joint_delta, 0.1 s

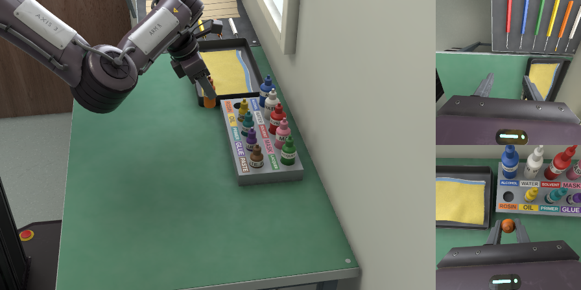R joints 49 20 -68 91 -72 -57 129, 507 -4 889, 42 6 -91, 14 -99 0, 27. L joints 98 86 -115 128 -66 -17 38, 372 332 950, 21 -1 -98, 98 0 21, 60. Torso joints 804. Base. Camera 383 -1126 1610, 10 78 -62, 99 -13 -1

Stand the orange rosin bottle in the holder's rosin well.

R520484515465488514487497 B500500500
